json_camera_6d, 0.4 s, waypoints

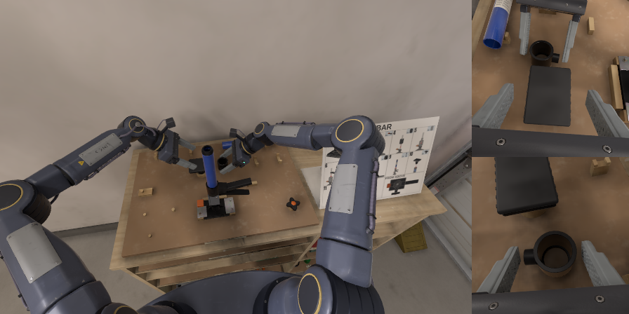R -50 27 860, -71 49 51, -5 -76 65, 70. L -161 -2 778, 70 37 61, 16 75 -64, 83. Base. Camera 724, 0 -65 -76
{"right": {"position": [-0.050, 0.027, 0.860], "rotation": [-0.707, -0.436, -0.557, -0.047, -0.756, 0.652], "gripper": 0.070}, "left": {"position": [-0.161, -0.002, 0.778], "rotation": [0.698, -0.546, -0.464, 0.163, 0.752, -0.639], "gripper": 0.083}, "base": [0.000, 0.000, 0.000]}

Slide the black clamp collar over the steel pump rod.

{"right": {"position": [-0.054, 0.034, 0.867], "rotation": [-0.707, -0.433, -0.559, -0.047, -0.760, 0.648], "gripper": 0.070}, "left": {"position": [-0.161, -0.002, 0.778], "rotation": [0.697, -0.546, -0.464, 0.163, 0.752, -0.639], "gripper": 0.083}, "base": [0.000, 0.000, 0.000]}
